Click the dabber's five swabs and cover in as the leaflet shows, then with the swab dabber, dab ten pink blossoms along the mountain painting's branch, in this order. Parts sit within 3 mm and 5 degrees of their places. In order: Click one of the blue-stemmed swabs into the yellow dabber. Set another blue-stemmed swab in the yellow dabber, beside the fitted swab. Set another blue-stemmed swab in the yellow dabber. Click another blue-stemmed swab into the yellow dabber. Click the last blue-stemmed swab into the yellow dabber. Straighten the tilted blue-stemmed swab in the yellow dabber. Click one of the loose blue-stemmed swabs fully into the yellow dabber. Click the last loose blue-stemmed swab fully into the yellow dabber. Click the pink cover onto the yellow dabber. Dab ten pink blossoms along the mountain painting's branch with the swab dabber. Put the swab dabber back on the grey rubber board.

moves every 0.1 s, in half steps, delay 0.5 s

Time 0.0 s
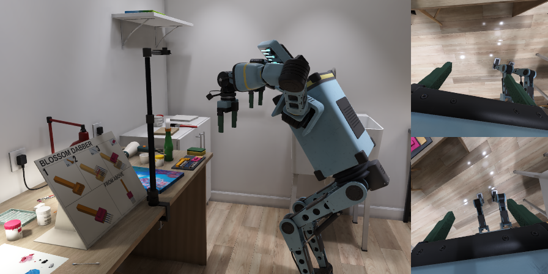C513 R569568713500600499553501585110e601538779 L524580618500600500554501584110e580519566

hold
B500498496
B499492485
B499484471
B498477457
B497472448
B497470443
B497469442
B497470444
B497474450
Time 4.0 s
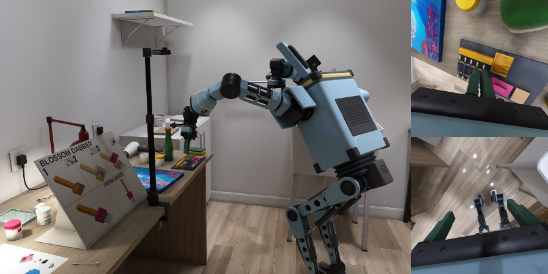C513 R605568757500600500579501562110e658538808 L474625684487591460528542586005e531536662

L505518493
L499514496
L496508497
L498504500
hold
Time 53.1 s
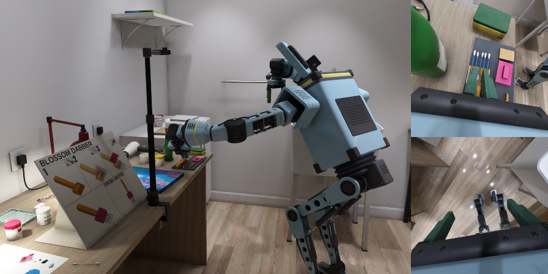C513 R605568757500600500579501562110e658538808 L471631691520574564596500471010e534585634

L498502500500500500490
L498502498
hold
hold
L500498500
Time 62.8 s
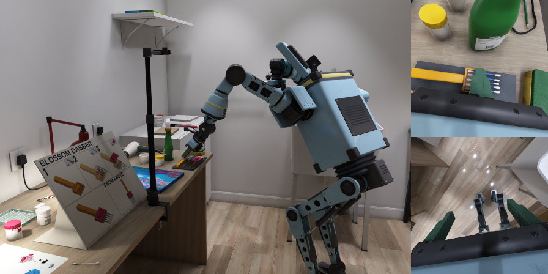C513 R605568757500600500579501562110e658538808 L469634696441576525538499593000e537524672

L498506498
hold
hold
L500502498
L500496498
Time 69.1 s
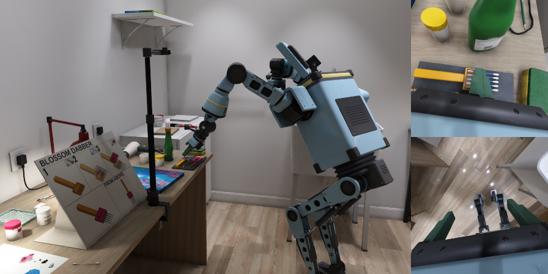C513 R605568757500600500579501562110e658538808 L470631696441577526539499592000e538521671

L527488498493554491500
L526494500491560491500e515576340
L530498501491568491500e512594370
L532498503489574490500
L534498501487578494500
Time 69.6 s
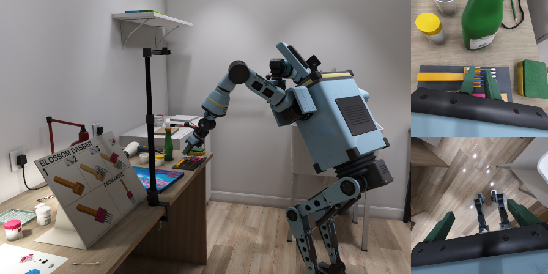C513 R605568757500600500579501562110e658538808 L474627696451579535558500581025e540521653

L535498499484582496500
L533502497484584498500
L529504496484582500500
L521506495486566502500e482552513
L513506494490544502500e485526516
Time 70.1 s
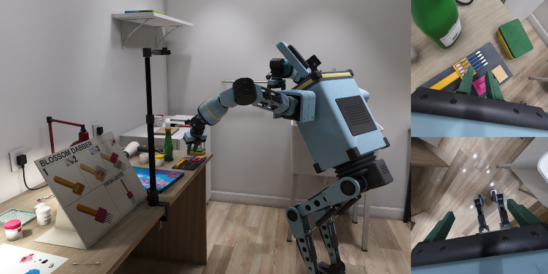C513 R605568757500600500579501562110e658538808 L482625695485586548595500530025e542543623

L507504495494524501500e492506511
hold
hold
hold
hold
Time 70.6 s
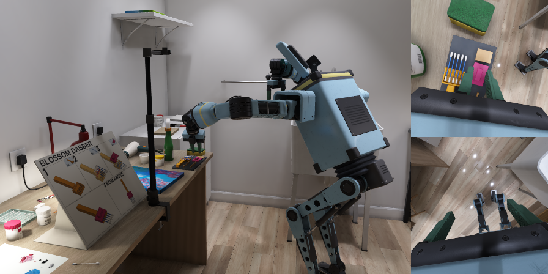C513 R605568757500600500579501562110e658538808 L488626694513592536594500465025e538559624

L499512496
L495524491
L495532491
L497532493
L499522496
L500512498
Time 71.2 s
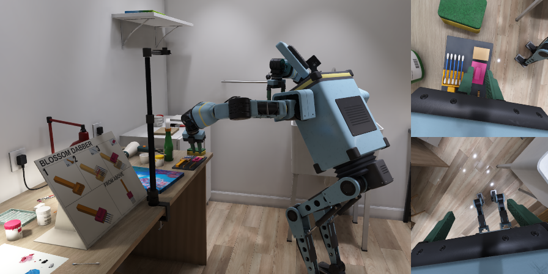C513 R605568757500600500579501562110e658538808 L488626694515593535592500462025e537558625

hold
L500502500
hold
hold
L500500500500500500475
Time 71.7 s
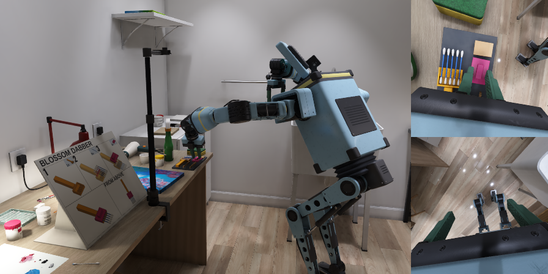C513 R605568757500600500579501562110e658538808 L488633692515593535592500462025e537562625

hold
hold
hold
hold
L500490502
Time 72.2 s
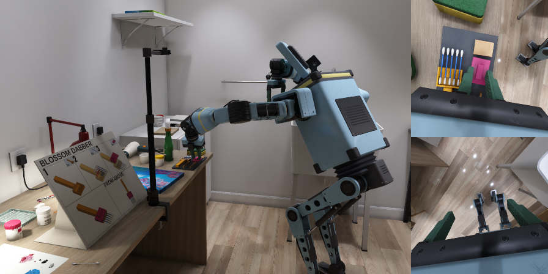C513 R605568757500600500579501562110e658538808 L488634692515593535592500462025e537562625

L500482502500498500500
L493476503500484500500
L486476502500466500500
L475480502500442500500
L472488500500422500500
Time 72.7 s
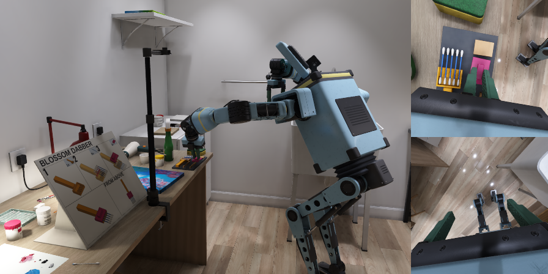C513 R605568757500600500579501562110e658538808 L488633692515593535592500462013e537562625

L470494499500414500500e506430513
L470496499500412500500e505430523
L472500500500412500500e500426540
L472500498500412500500e494420566
L474500498500414500500e492418590
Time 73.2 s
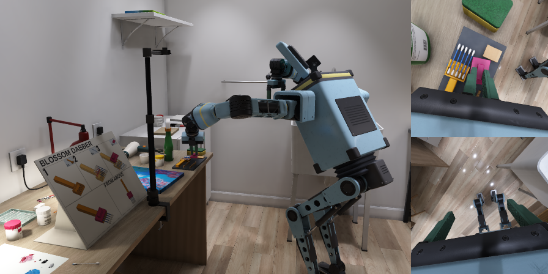C513 R605568757500600500579501562110e658538808 L483628692499593538600500503013e539553624

L476502500500418500500e491426610
L484504501500432500500
L490504500500452500500
L496504497500474500500
hold
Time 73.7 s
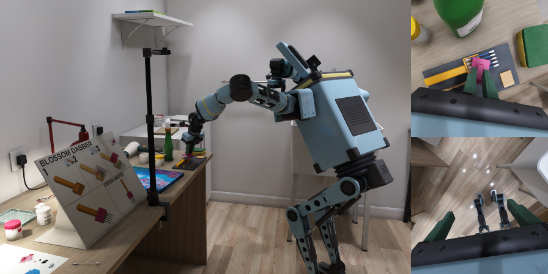C513 R605568757500600500579500562110e658538808 L476627692474593527571500570013e539536633

L500500500500498500500
hold
hold
L498506498
L499514496
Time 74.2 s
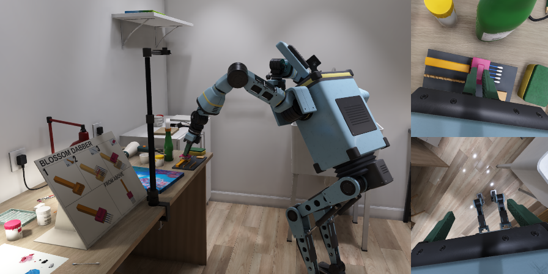C513 R605568757500600500579500562110e658538808 L473629693465593513533500594013e538523656

L501516496
L500514498
L500514500
L500514500
L500524500
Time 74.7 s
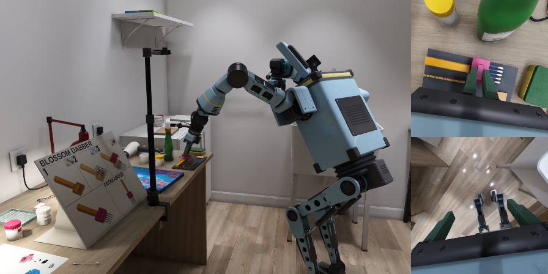C513 R605568757500600500579501562110e658538808 L473630692465593513532500595013e537524657

L500532498
L500534498
L498524498
L498514500
L498504500
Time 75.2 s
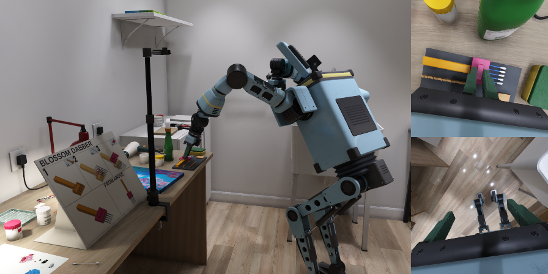C513 R606568757499600500579501562110e658538808 L473632692464592513533500595013e537525658

L498498500
L498494500
L500494500
hold
hold
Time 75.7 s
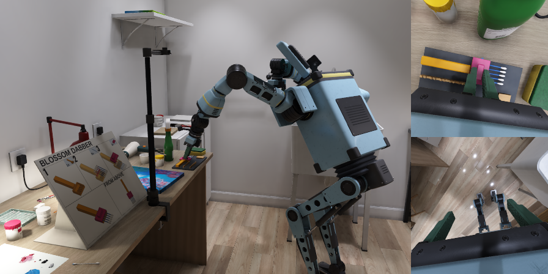C513 R605568757500600500579501562110e658538808 L473633692464593513533500595013e536525658

hold
L500502500
L500504500500500500515
hold
L500502500
hold
L500498500
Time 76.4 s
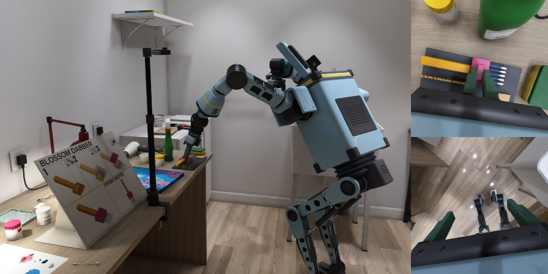C513 R605568757500600500579501562110e658538808 L473632692465593513532500595013e537525657

L500486500
L500476498500504500500
L497478491502520502500e509504453
L495486483502538502500e507528416
L490494474502554502500e508560384
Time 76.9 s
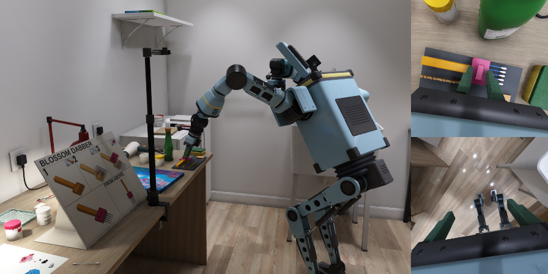C513 R605568757500600500579501562110e658538808 L473633692465593513532500595028e536526657

L488498470503564505500e511586378
L490502470505568505500e514596397
L490502472505568505500e509592429
L490502472504568503500e505580456
L488502472506568503500e497574479
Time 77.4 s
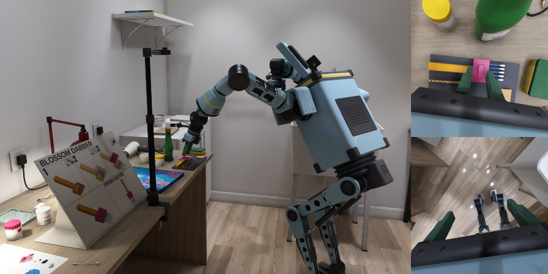C513 R605568757500600500579501562110e658538808 L472628690466592518546500589028e538527646

L488502470506570503500e491578495
L490502474506566503500
L491502478506556501500
L493504481504550501500
L493506483502546500500e479594555
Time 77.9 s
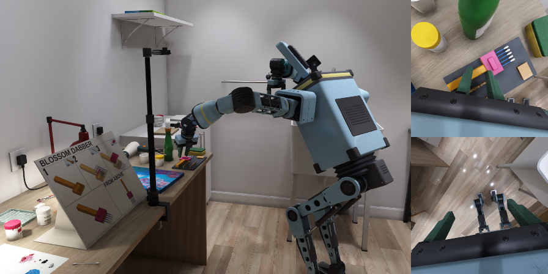C513 R605568757499600500579501562110e658538808 L469627681481590539589499545028e541550622

L496506489502540500500
L499504496502530498500
L498500498500516500500
hold
hold
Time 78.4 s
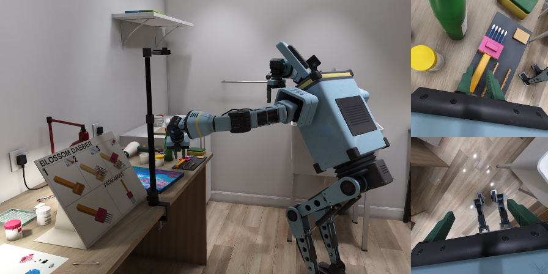C513 R605568757500600500579501562110e658538808 L466627674505587549599500489028e537575626

L502510502
L505522509
L506528513500498500500
L504526511
L503518509
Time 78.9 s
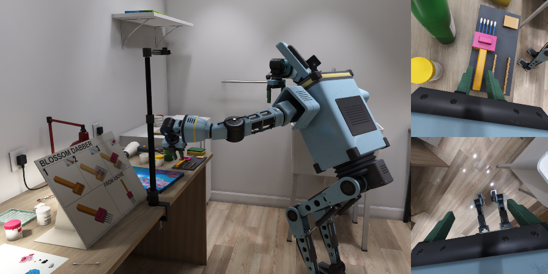C513 R605568757500600500579501562110e658538808 L465629672517586548594500467028e533584637

L503512507
hold
hold
hold
L498500500500500500472
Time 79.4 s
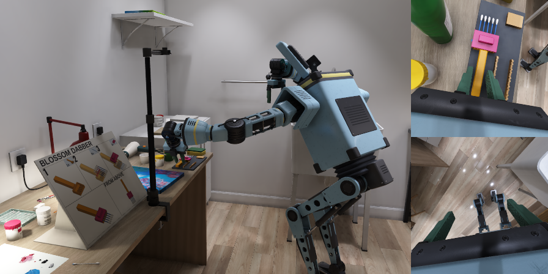C513 R605568757500600500579501562110e658538808 L466634674516586548595500468028e534586636

hold
hold
hold
L500494500
L500480500
L500460500
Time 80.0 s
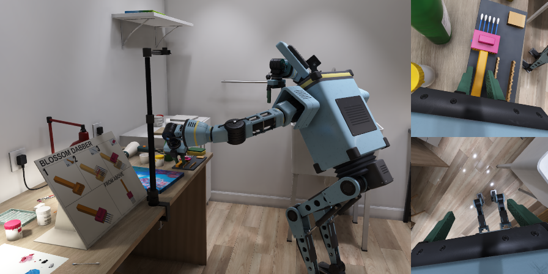C513 R605568757500600500579501562110e658538808 L467635675516586548595500468024e534586636

L502442500
L504420499498502500500
L506396499496504501500
L510388500489516504500
L516394499480534509500
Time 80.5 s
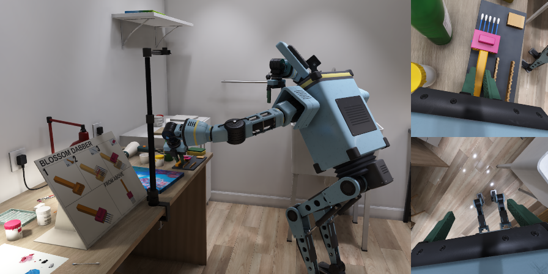C513 R605568757500600500579501562110e658538808 L467634675516586548595500468017e534586636

L518410499476540512500
L516436500478536513500e492468515
L512458500484528512500e499462496
L510464498486526510500e504460488
L512466498486526510500e504462486
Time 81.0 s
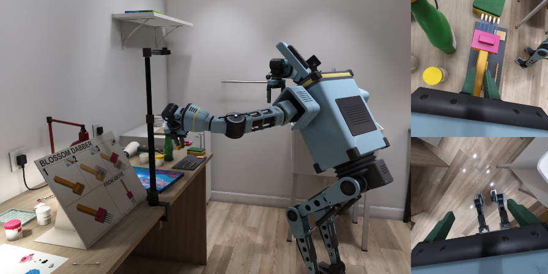C513 R605568757500600500579500562110e658538808 L469607674518590541592500460017e531577637

L514466498486528514500e507468483
Re502498500 L515464496485534518500e509472479
Re500502500 L517464497485536520500e511474479
L521462495484540524500e516480474
L527460494484546528500e519488469
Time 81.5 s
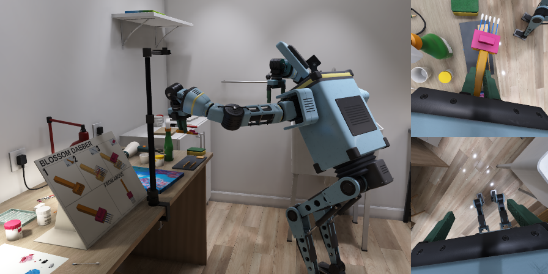C513 R605568757500600500579500562110e658538808 L473594674516597520577500436017e530569638

L529462494485550530500e520502463
L533464495487554534500
L537466496490556537500
L541466494496556540500
L546470493502556539500
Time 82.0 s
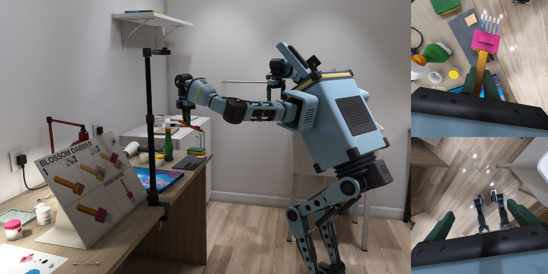C513 R605568757500600500579501562110e658538808 L477584673502600503552501415017e533561632

L550474492504556537500
L558478491508556538500
L570480491515556537500
L575484489515550531500
L564490490513536522500
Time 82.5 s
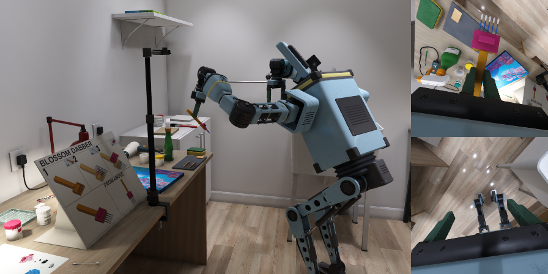C513 R605568757500600500579501562110e658538808 L487575672467594500503501400017e541564619

L545496495508522511500
L520500499e522508489
Le507498495
hold
L498498498500500500500
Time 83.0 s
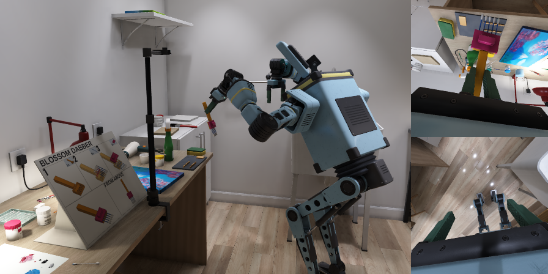C513 R605568757500600500579501562110e658538808 L504569669443576530453500411017e562576600

hold
L500500500
hold
B500502501
B499504502
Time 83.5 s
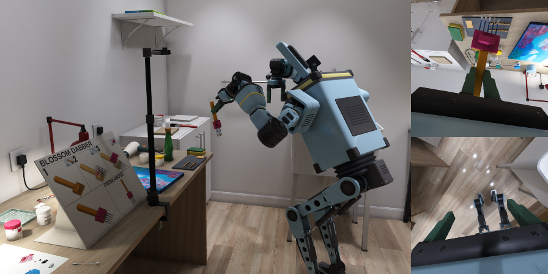C513 R605568757500600500579501562110e658538808 L510568668442572539445501416017e569580596

B499506503
B499508503
B499510504
B498512505
B498514506
B497516507
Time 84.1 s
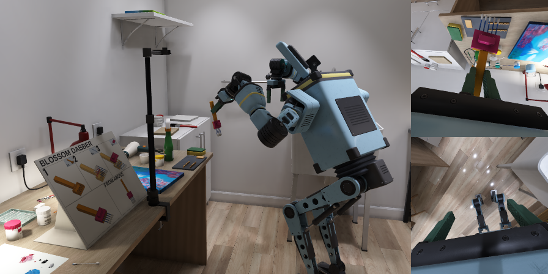C513 R604568756500600500578501562110e656538807 L509568667442572538445501416017e568580595

B497517508
B497519509
B497521509
B496523510
B496524511
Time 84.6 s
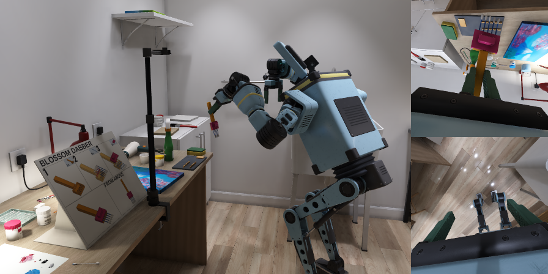C513 R599568750500600500577501564110e649538801 L506568659441572537447501415017e566580587

B496526512
B495527512
B495529512
B495531513
B495532514
